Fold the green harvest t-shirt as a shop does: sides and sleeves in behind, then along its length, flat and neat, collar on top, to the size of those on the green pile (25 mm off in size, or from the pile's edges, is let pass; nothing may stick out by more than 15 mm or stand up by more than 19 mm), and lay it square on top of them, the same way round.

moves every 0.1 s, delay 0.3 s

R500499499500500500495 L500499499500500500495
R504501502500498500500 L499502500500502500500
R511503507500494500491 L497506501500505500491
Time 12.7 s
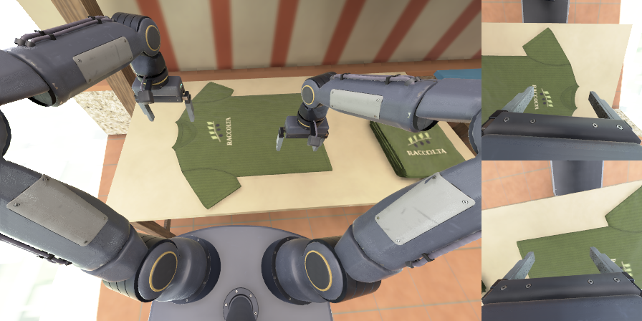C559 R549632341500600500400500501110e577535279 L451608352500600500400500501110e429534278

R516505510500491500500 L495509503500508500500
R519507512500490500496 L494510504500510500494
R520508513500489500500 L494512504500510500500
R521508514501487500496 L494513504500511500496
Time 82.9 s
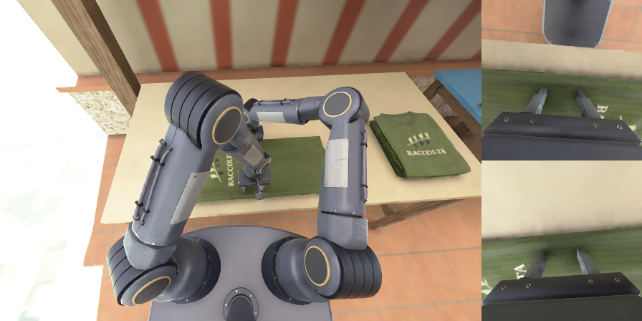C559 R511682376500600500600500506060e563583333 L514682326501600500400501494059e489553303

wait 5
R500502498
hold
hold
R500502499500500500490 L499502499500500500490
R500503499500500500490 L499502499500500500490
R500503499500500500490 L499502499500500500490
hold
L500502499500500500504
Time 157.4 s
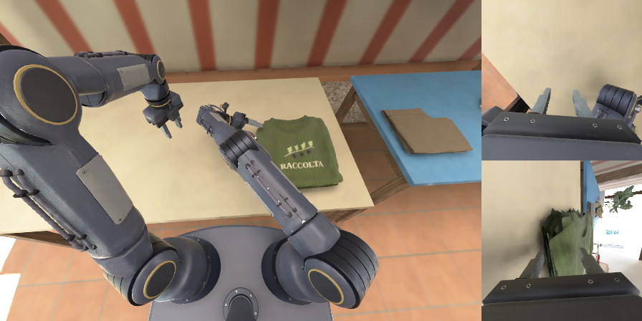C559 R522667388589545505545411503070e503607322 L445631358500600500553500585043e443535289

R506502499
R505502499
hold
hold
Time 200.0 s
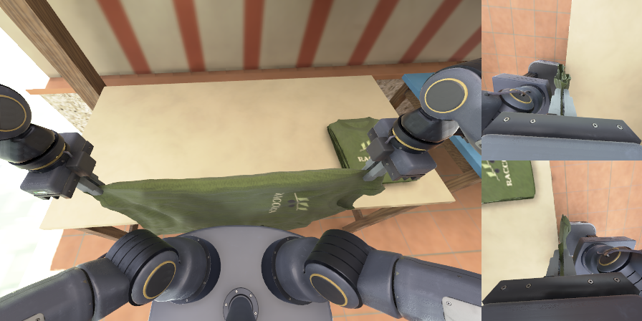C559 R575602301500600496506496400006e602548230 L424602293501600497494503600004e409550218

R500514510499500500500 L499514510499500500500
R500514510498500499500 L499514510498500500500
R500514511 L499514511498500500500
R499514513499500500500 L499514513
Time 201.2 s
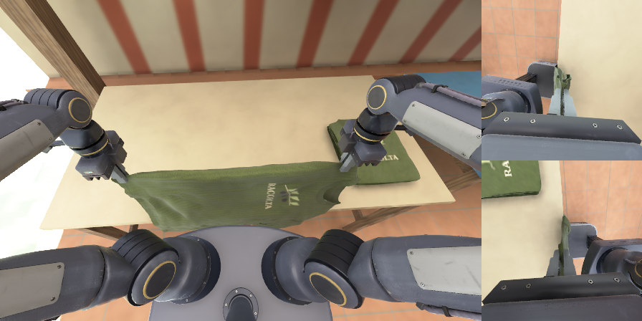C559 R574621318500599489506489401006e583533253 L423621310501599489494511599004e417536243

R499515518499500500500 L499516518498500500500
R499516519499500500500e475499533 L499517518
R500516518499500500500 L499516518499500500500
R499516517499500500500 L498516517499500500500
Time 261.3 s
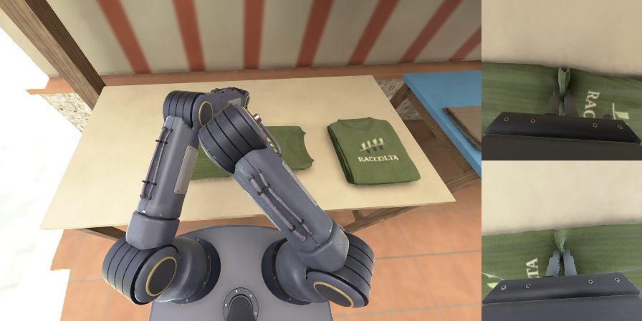C559 R504682353500600500400500492007e499565300 L500682392500600500600500508008e473582332

L500504499
R500502498
hold
L500503498
R500503498
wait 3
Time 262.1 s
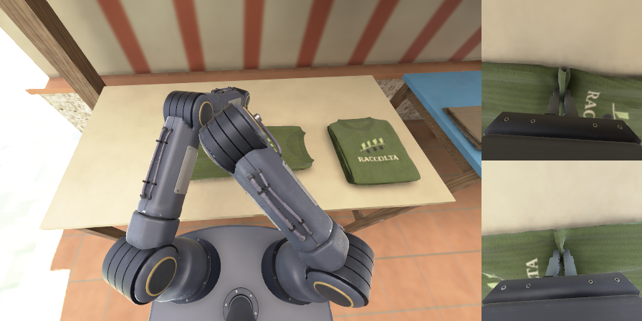C559 R504682353500600500400500492007e500565300 L500682392500600500600500508008e473582332

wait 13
R500502498
hold
R500503499
hold
hold
hold
L500504498
hold
hold
L500503498
hold
R500502498
hold
hold
R500503498
hold
hold
hold
hold
hold
L500504498
hold
hold
R499498498499500499500 L499499498
R498494498499501499500 L499495498
R499491498 L500491499
R500488498 L500488499
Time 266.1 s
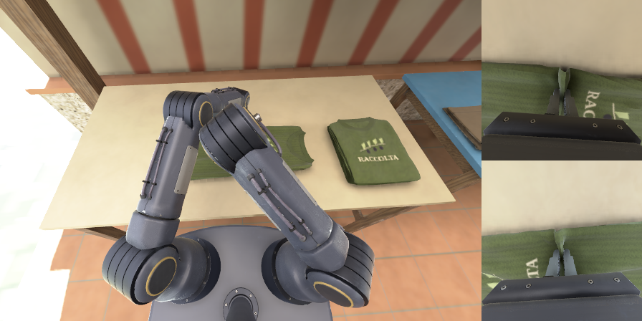C559 R503682353500600500400500492007e499565300 L500682392500600500600500508008e472581331

R500487498 L500486499
R500486499 L500486499
R500486499 L500486499
R501486499 L501485500
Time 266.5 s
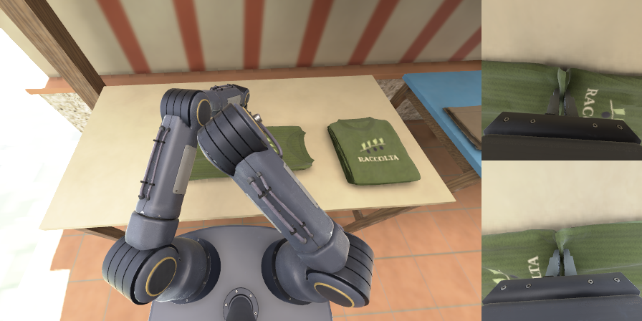C559 R503677353500600500400500493007e500563297 L500677392500600500600500508008e472579330

R501485499 L501484500
R500484499 L500484499
R499483499 L500483499
R500483499 L500483499
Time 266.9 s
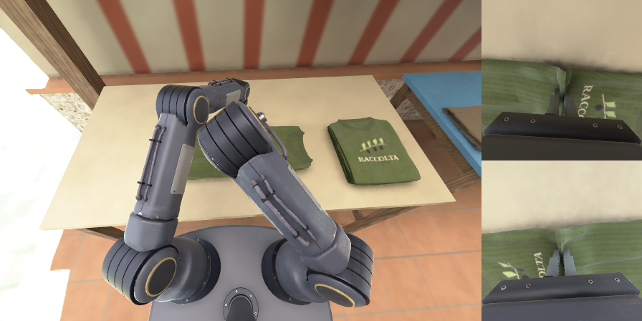C559 R503671353501600500400501493007e501559295 L500671392500600500600500508008e471575329

R501483499e501495493 L500483499
R500482499e500494492 L500481499
R500482498 L501481498
R500481498 L501482499
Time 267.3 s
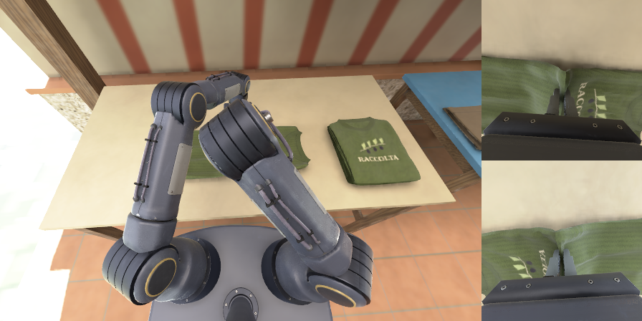C559 R503664353500600500400500493007e502556292 L500665392500600500600500508008e471573328

R500481499 L500481499
R500480499 L500480498
R501480498 L501479498
R501479498 L501478499
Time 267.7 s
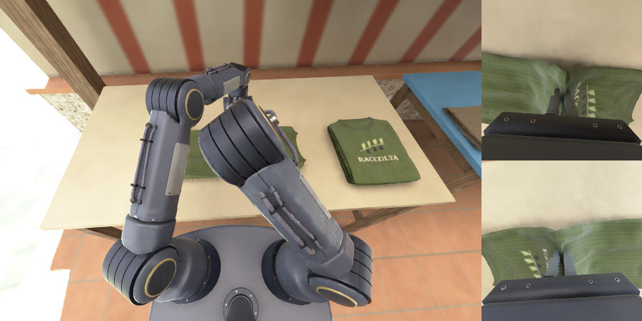C559 R503656352500600500400500493007e503552288 L500656392500600500600500508008e469568325

R500480498 L500480498
R500479498 L500479498
R500478498e503495492 L500478498
R500478497e502496492 L501478498
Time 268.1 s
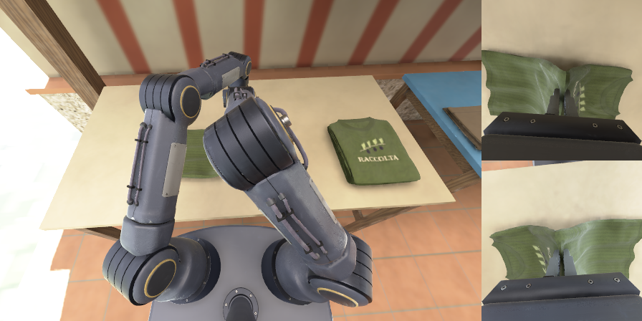C559 R503647352500600500400500493007e506549284 L500647391500600500600500508008e469565323

R500478497e504495493 L501477498
R501477498e505494494 L501477498
R501477498 L500477498e496496498
R500477498 L500477497e495496499
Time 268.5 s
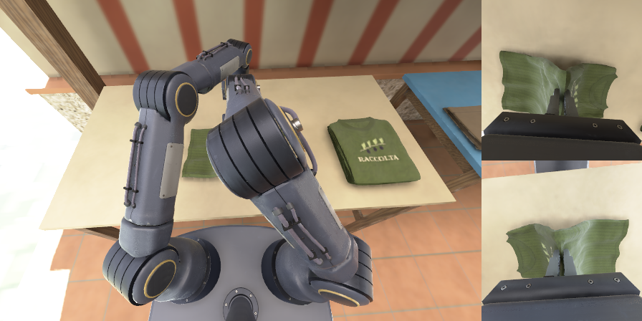C559 R503637351500600500400500493007e508546280 L501637391500600500600500508008e468562321

R500477497 L500477497e495498499
R500477497 L500477497e495499500
R501476497 L500476497e497499499
R500476497 L500476497
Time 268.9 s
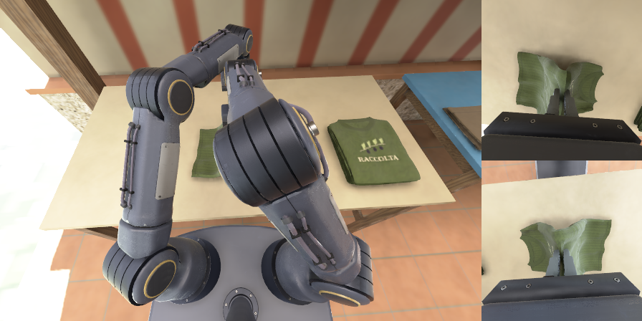C559 R503627351501600500400501493007e510543277 L501628390500600500600500508008e466560320

R500476496 L501475497
R500476496 L501476496
R501477496 L501477495e497500501
R500478497 L500478496
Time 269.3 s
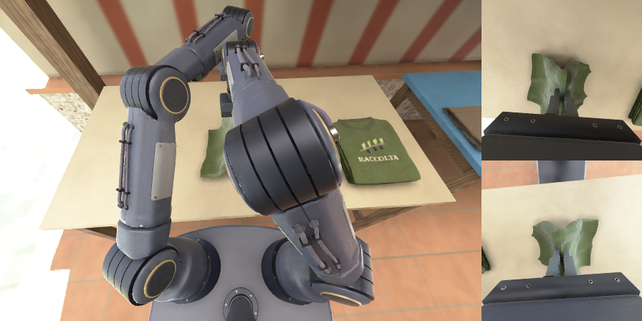C559 R503617350500600500400500493007e513540274 L500617390500600500600500508008e466558319

R500486497 L499486498
hold
hold
hold
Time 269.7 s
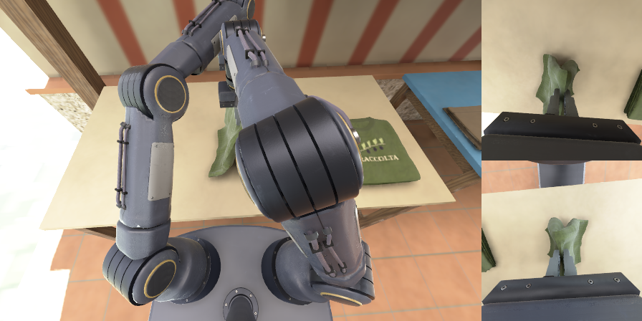C559 R503608349501600500400501493007e515538272 L501609388500600500600500508008e465558319

hold
hold
L501499498
hold
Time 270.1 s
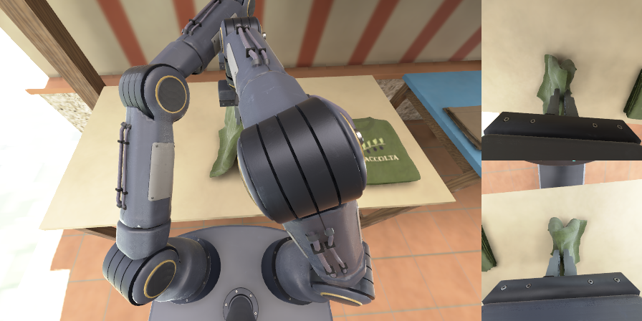C559 R503608349501600500400500493007e515538272 L501609388500600500600500508008e465558319

hold
hold
hold
hold
